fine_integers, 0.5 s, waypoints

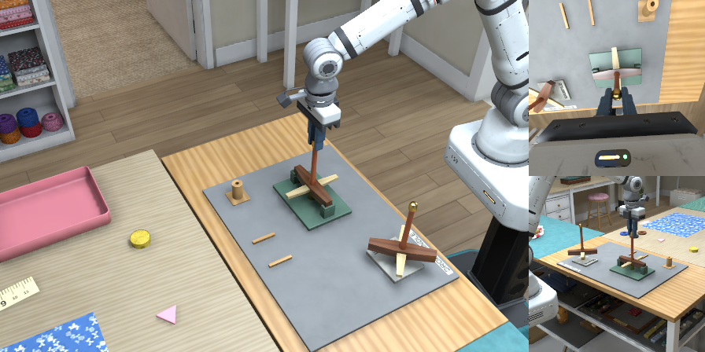R 591 -50 1105, 0 0 -100, 15 -99 0, 16. Base. Camera 1058 889 1953, -25 -69 -68, -94 34 0
59114,-5001,110527,31323,2314,28,1618,0,0,0

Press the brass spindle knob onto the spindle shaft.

59090,-4967,111231,31334,2297,-92,9,2,-1,1
